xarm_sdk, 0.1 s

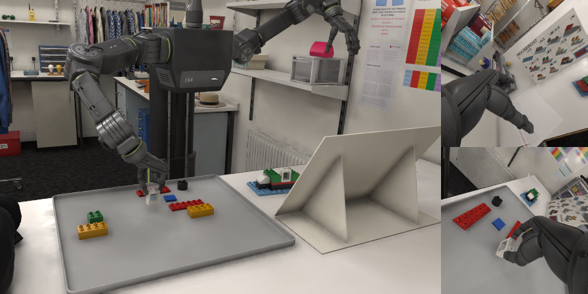R 491 -391 62, 0 0 -100, 10 100 0, 15, tips 14 21 104, 17 58 105, 6 37 53, -8 34 48, -18 34 44. L 499 297 424, 0 0 -100, -100 0 0, 81, tips 13 10 103, 18 -89 104, 3 -89 105, -11 -90 102, -24 -88 86. Base. Camera 1326 -808 471, -76 58 -29, 59 81 5
right.set_servo_cartesian([491.0, -390.9, 62.4, 179.9, -0.2, 174.5])
right.set_gripper_position(155)
right.move_thumb(13.6, 20.5, 104.3)
right.move_index(16.9, 58.2, 105.2)
right.move_middle(5.6, 37.4, 52.8)
right.move_ring(-8.1, 34.0, 48.1)
right.move_little(-18.0, 34.0, 43.6)
left.set_servo_cartesian([499.2, 297.5, 424.1, -180.0, 0.0, -89.9])
left.set_gripper_position(850)
left.move_thumb(12.6, 10.3, 103.3)
left.move_index(17.8, -89.0, 104.3)
left.move_middle(3.3, -89.5, 105.3)
left.move_ring(-10.6, -90.1, 102.1)
left.move_little(-23.7, -87.9, 85.8)
base.move(0.0, 0.0, 0.0)

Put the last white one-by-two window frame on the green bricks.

right.set_servo_cartesian([492.3, -373.5, 108.5, 179.8, -0.3, 173.5])
right.set_gripper_position(4)
right.move_thumb(19.6, 49.5, 93.3)
right.move_index(16.8, 30.0, 93.2)
right.move_middle(5.6, 37.6, 52.4)
right.move_ring(-8.2, 34.3, 47.6)
right.move_little(-17.8, 34.2, 43.5)
left.set_servo_cartesian([498.9, 297.4, 424.2, -180.0, -0.1, -89.9])
